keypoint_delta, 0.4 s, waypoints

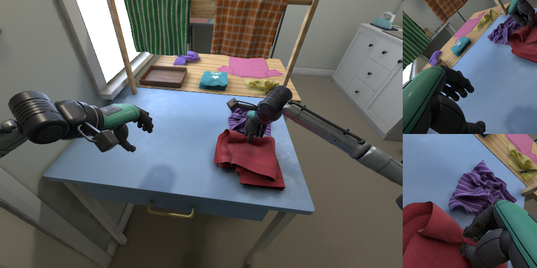R 180 442 460, -2 99 -11, 9 11 99, 2, tips 14 33 123, 21 50 125, 3 50 127, -13 47 121, -27 49 109. L -154 331 337, 11 97 23, -46 25 -85, 50, tips 15 -14 125, 21 -80 126, 4 -79 125, -13 -80 122, -28 -82 109. Base. Head -9 34. Camera 1276, 2 68 73, 100 -2 0

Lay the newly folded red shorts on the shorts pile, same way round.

R501505503498498476502503522t501485501i500522501m500528501r499526501l500529500 L500500500498501497502499504t500500500i500500500m500500500r500500499l500500500 B500500500 E500500
